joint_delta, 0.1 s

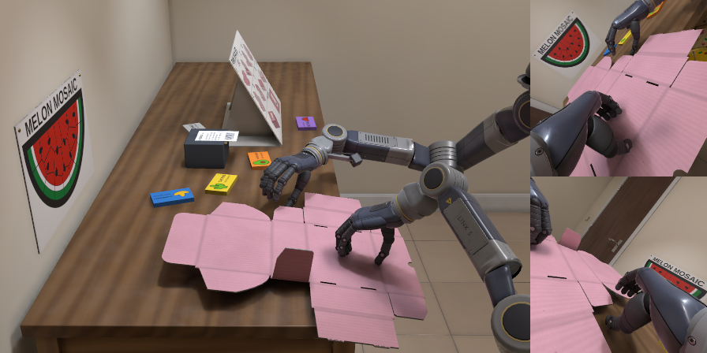R joints 44 51 -49 62 106 -55 -71, 657 -194 817, 43 51 -74, 48 57 67, 52, tips 15 13 125, 21 80 125, 4 80 125, -12 81 122, -27 83 109. L joints 25 56 -75 107 26 -81 41, 493 0 795, 16 0 -99, -89 43 -14, 52, tips 15 -13 124, 21 -79 125, 4 -80 125, -12 -81 122, -28 -83 110. Torso joints 415. Base. Camera 680 1062 1464, 1 -91 -42, -100 -1 -1

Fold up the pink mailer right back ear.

R490494495515487518516499t500501500i500500500r500500500 L500497494495495502499501t500500500i500499500m500500500r500500500l500500500 B500500500
